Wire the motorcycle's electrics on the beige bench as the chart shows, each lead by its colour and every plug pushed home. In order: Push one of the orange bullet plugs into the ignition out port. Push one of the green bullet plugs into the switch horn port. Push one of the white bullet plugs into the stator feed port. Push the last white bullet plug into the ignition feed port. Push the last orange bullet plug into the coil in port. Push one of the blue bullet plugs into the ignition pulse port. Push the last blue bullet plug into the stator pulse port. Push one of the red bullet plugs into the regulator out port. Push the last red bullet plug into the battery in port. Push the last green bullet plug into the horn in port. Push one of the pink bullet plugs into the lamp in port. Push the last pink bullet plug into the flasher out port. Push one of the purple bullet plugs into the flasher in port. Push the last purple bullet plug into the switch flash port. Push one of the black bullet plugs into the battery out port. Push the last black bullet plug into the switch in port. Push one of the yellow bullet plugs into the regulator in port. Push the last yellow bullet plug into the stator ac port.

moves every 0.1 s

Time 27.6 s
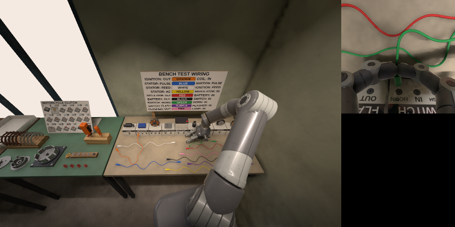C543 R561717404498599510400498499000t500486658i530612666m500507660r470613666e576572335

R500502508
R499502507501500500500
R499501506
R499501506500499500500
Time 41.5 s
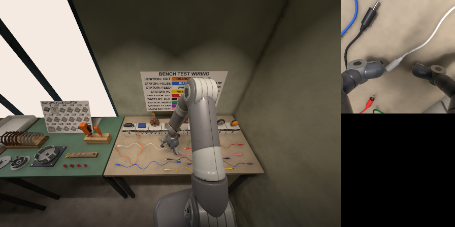C543 R500719380498600503443496582040t500467658i530625657m500531660r470625657e524560342

R499506501500506500500t500505500m500495500
R499512502500512500500t500505500
R499514502500511500500t500504500m500495500
R499513501500507500500m500495500
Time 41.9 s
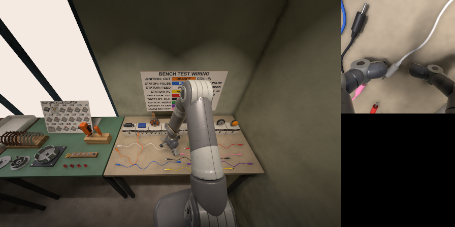C543 R500723381498600503454496589030t500472658i530625657m500526660r470625657e521563344

R500508501500504500500t500503500
R500504500t500503500m500495501
R500502500t500504500m500496501
Rm500495500
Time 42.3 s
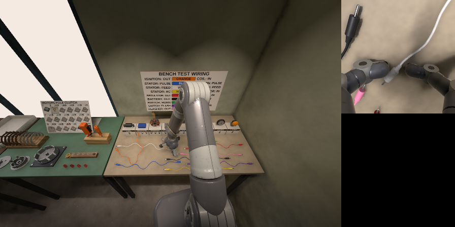C543 R500725381498600503458497591023t500475658i530625657m500521660r470625657e520565345

Rt500504500m500494500
Rt500504500m500494500
Rt500504500m500495500
Rt500504500m500495500
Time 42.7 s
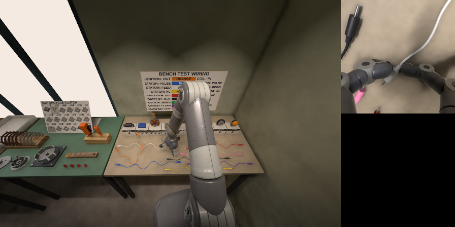C543 R500725381498600503458497591013t500478658i530625657m500514660r470625657e520565345

Rt500504500m500494500
Rt500504500
Rt500502499m500496497
Rt500507496i500497503m500488492r500497503
